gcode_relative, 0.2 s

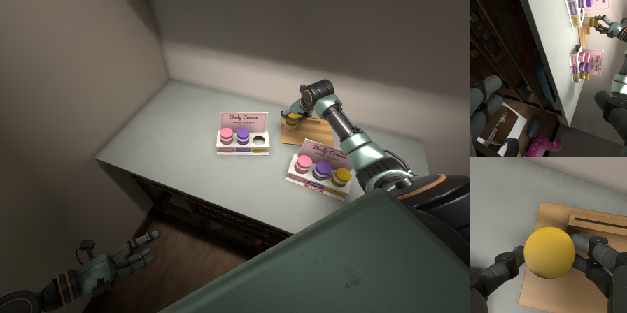R 582 -548 868, 46 -19 -86, -38 -92 0, 42, tips 0 -30 145, 12 30 146, -12 28 146. L 314 106 919, 18 -87 -47, 4 -47 88, 100, tips 0 59 145, 12 -58 147, -12 -58 147. Base. Camera 118 -34 1464, 52 -26 -81, -45 -89 0

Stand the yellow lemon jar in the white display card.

T1 G91 G1 X0.0 Y0.0 Z0.0 A0.0 B0.0 C0.0 S27.3
T1 M100 (index) 0.0 -0.7 -1.0
T1 M100 (middle) 0.0 -0.9 -0.1
T2 G91 G1 X0.0 Y0.0 Z0.0 A0.0 B0.0 C0.0 S99.7
